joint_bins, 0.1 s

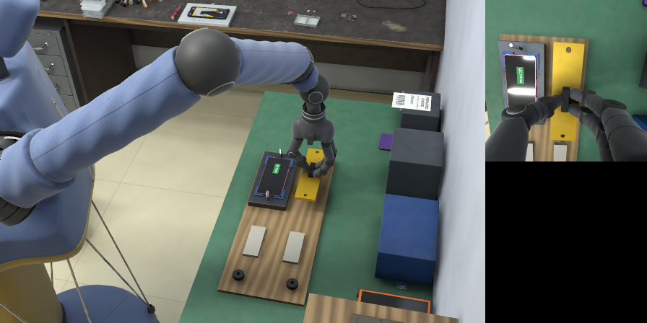R joints 127 8 -134 98 -47 31 -164, 785 23 914, 0 1 -100, 95 -31 0, 10, tips 0 -18 176, 15 15 178, -15 14 178. Torso joints 566. Camera 577 -1273 2140, 1 74 -68, 100 -6 -5

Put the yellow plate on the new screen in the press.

130 129 132 135 127 126 134 0 128 128 128 128 129 128 128 128 128 128
